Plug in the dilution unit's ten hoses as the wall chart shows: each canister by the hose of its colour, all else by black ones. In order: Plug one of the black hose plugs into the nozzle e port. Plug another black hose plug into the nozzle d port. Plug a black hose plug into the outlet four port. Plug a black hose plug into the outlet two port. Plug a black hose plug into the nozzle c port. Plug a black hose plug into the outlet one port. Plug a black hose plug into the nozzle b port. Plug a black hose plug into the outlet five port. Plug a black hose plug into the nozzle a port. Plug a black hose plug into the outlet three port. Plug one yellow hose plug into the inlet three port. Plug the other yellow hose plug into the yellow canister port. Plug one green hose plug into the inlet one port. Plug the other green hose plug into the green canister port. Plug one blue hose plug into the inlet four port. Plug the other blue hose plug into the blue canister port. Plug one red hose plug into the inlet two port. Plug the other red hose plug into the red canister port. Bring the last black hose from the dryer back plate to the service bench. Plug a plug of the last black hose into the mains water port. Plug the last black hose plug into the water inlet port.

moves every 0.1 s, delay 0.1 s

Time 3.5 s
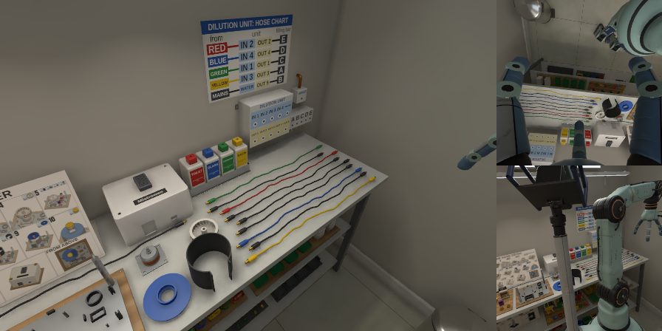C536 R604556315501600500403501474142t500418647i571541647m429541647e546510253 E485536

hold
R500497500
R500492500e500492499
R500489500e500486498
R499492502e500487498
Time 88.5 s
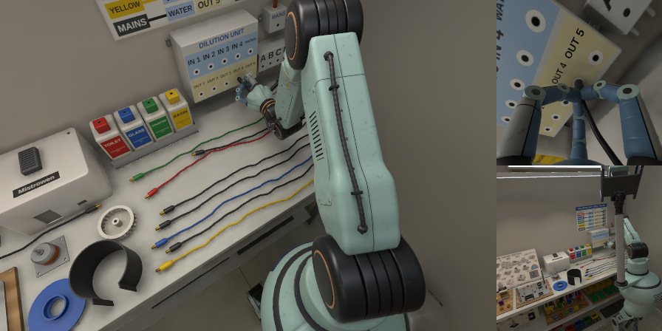C558 R495639426447507585504600494000t500496631i509505632m492505632e528552347 E468558

R491501514t500508496
hold
hold
R496501506t500506497i489493494m511493494
R501501499t500497500i497498498m503498498
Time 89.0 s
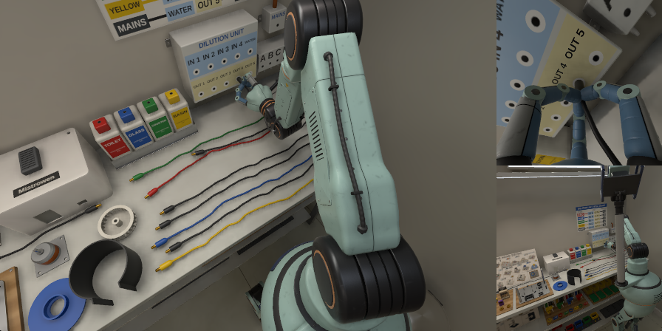C558 R495639426447507585504600494000t500496631i509505631m491505631e528552347 E468558

R502501498t500486501i506504500m493504500
R501500498t500483502i510506501m490506501
R501500497t500485502i511507502m489507502
R502500496t500493500i507504501m493505501
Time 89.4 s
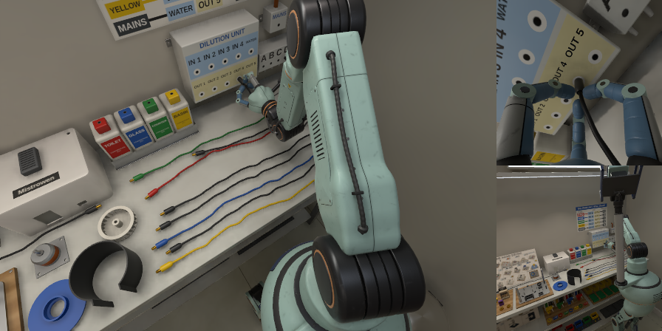C558 R496639423447507585504600495019t500482632i515508632m485508632e530551346 E468558

R503498495t500498500i502502500m498502500
R504495494
R505487488t500501500i499500500
R506481481500499500500
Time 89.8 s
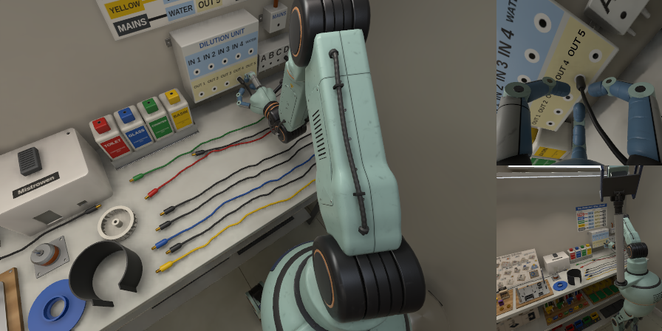C558 R498637421447507585504600495028t500478633i519511632m481511633e530550345 E468558

R501483475502494496500
R495490473504488491500
R491498476506483486500
R488504480507479484500
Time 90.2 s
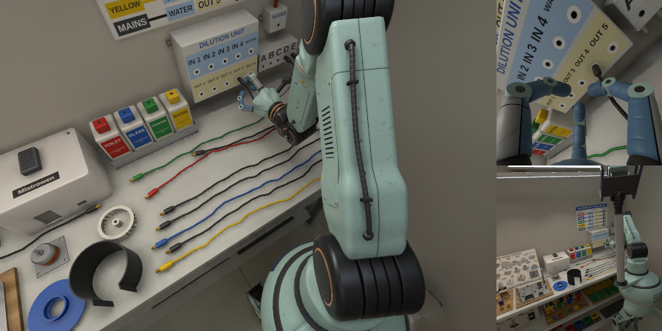C558 R497631410439509578514599500027t500479632i518511632m481511632e533542341 E468558

R487508483507478483500
R486509484507478483500
R486509484508477483500
R486509485507478483500
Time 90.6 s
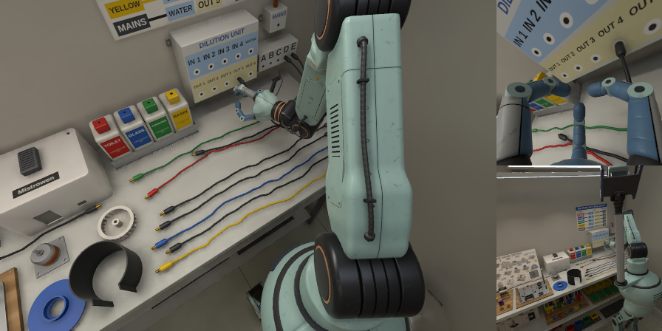C558 R491635401420520557536591519027t500479632i518511632m481511632e537540340 E468558

R485509485507478483500
R485509484507478483500
R485509484507478483500
R485509485507478482500
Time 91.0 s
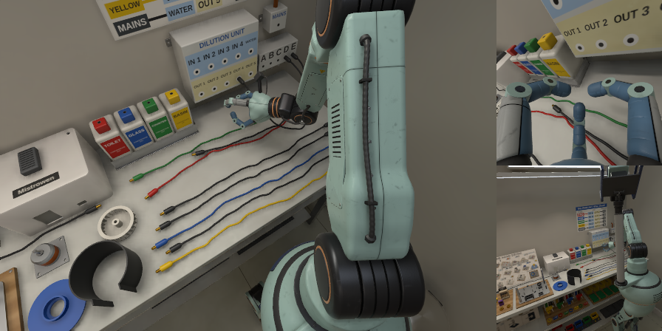C558 R484640394413536533548577542027t500479632i518511632m481511632e537538338 E468558

R485509485507478482500
R485509484507479483500
R484508484507479483500
R484509485507479483500
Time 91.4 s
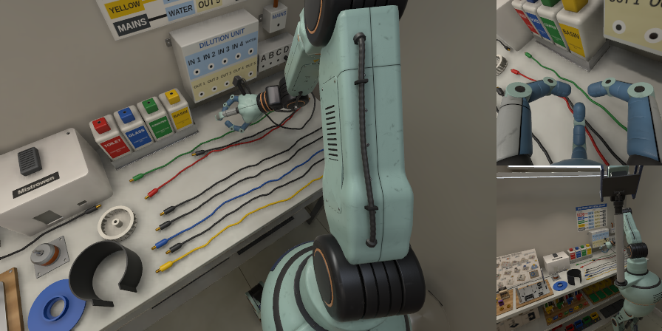C558 R478644386418556510548558566027t500479632i518511632m481511632e532535335 E468558

R484510485507478483500
R485511485507478483500
R485514486507479482500
R486516488507479483500
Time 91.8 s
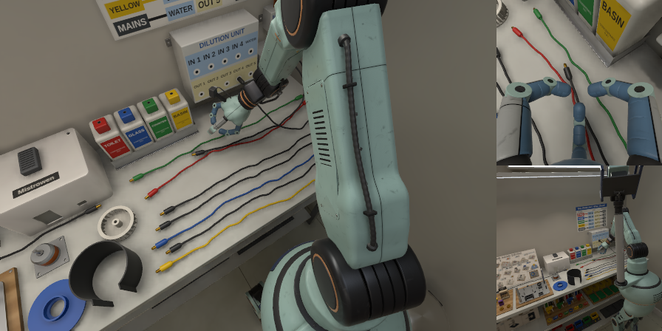C558 R471650379435576493535538586027t500479632i518511632m481511632e525533332 E468558

R487517490507479483500
R489519492507480484500
R492520494505487489500
R495518496502494494500
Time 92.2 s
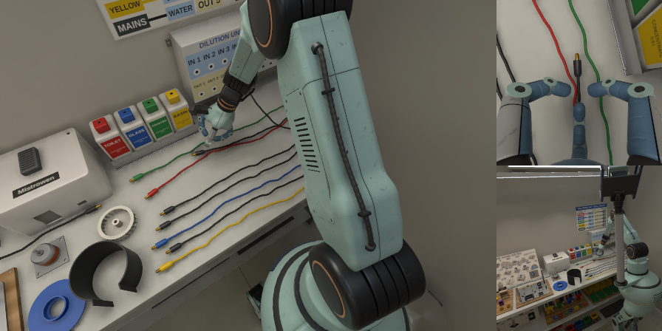C558 R466659375460590486514521597027t500479632i518511632m481511632e513537331 E468558

R497510498
hold
hold
R491501494
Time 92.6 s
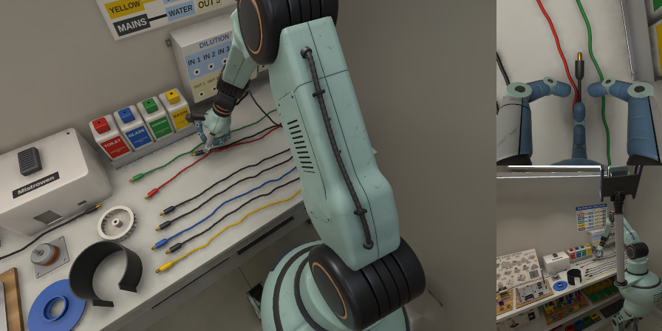C558 R465662374462591486513521597027t500479632i518511632m481511632e512538332 E468558

R482502488
R475503483501501500500
R472504481
R477507485
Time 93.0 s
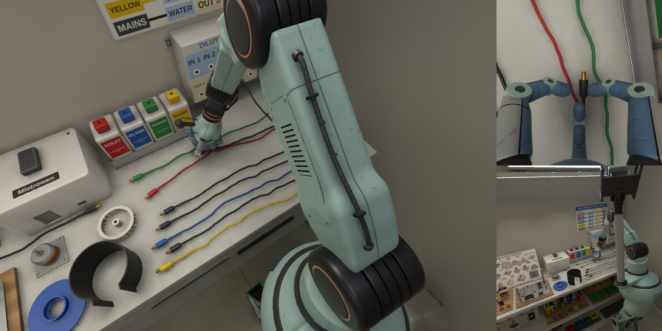C558 R455663367462591487513520597027t500479632i518511632m481511632e506538329 E468558

R485511490
R493513495
R498512498
R501507498
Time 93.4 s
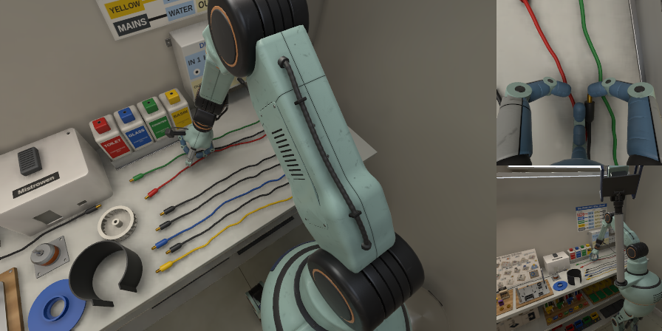C558 R451668365462591487514520597027t500479632i518511632m481511632e503540329 E468558

R502503495
R503503488
R505503482m497498502
R507502479m496498502
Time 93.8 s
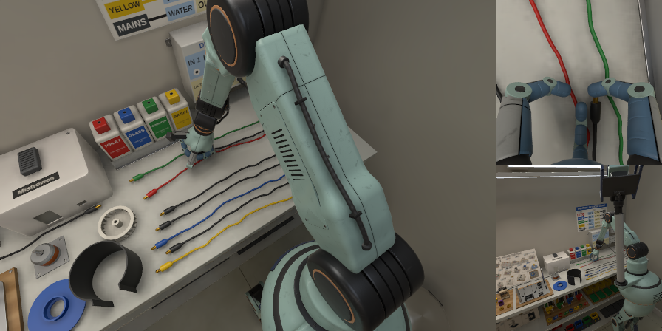C558 R452668362462592487514519597025t500479632i518511632m485512631e503540328 E468558

R507502480m494497503
R507502480
R507502480m493498503
R507502480m493498503
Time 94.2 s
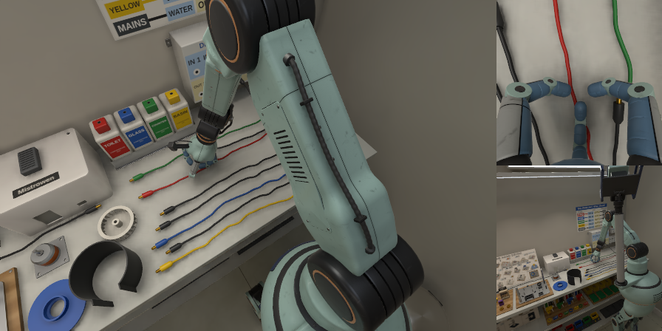C558 R455668353462592487513519597025t500479632i518511632m484511632e503536325 E468558

R507502481m493498503
R504500487m492498503
R501497496
R499490505
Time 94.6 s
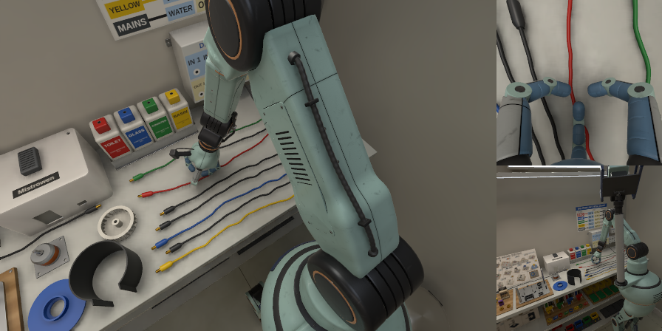C558 R457668347462592487513519597027t500479632i518511632m481509633e504533323 E468558

R497485514m496501501
R493489528m502502499
R491496540m504502498
R490500545m505501498
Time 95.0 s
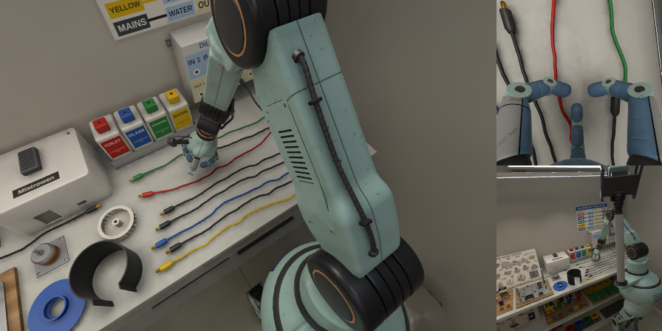C558 R455663356462591487513520597029t500479632i518511632m477510634e505533324 E468558

R491501543
R493505533
R495510521m501500500
R498512511
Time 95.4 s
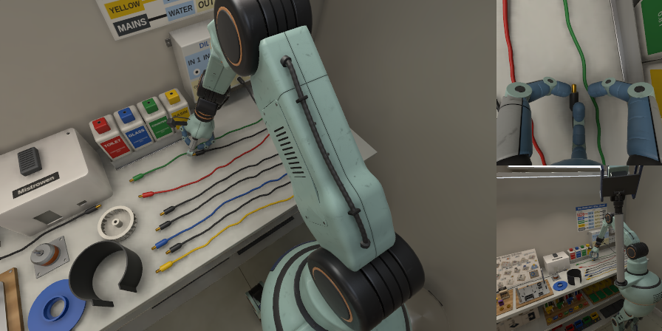C558 R452665373462591486513520597027t500479632i518511632m481510633e504541331 E468558

R500512503
R501508498
R501503495
R502500492
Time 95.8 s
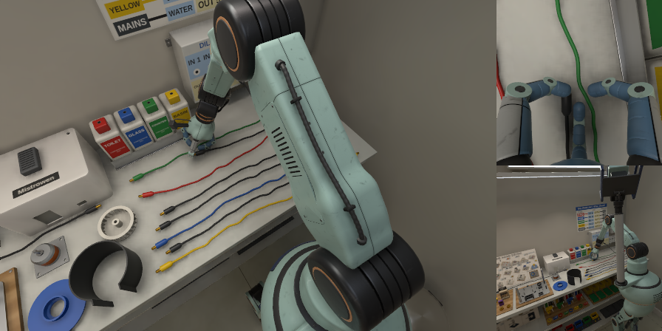C558 R452669374462591487513520597026t500479632i518511632m482511633e503546334 E468558

R504500490
R504500489
R503500490m499500500
R502498494
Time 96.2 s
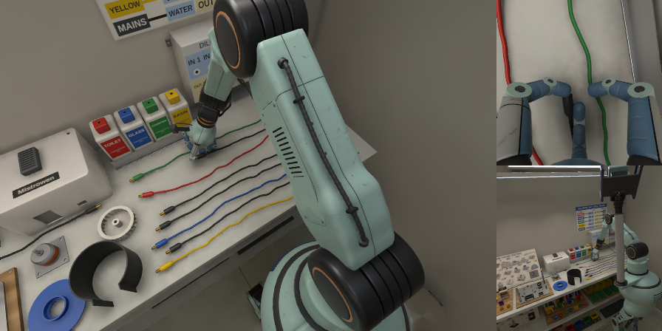C558 R453669370462591487514520597026t500479632i518511632m482511633e504543332 E468558

R501495499
R502490502498502500500
R504486503496505500500
R508489503492511500500
